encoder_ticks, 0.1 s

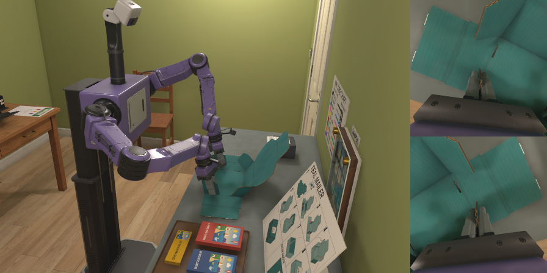R joints 77 45 87 113 -93 -93 -64, 494 -134 31, 29 -2 -96, -26 -96 -5, 9. L joints 117 24 42 111 -83 -55 -63, 493 114 30, 29 2 -96, 26 -96 6, 8. Torso joints 773. Base. Camera 694 -1317 795, -18 90 -40, 98 21 2
2920,2555,3033,3332,990,990,1317,9,3379,2318,2527,3314,1104,1420,1327,8,773,0,0,2048

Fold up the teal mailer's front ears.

2920,2581,3024,3369,958,968,1532,30,3406,2314,2499,3350,1062,1410,1570,30,773,0,0,2048
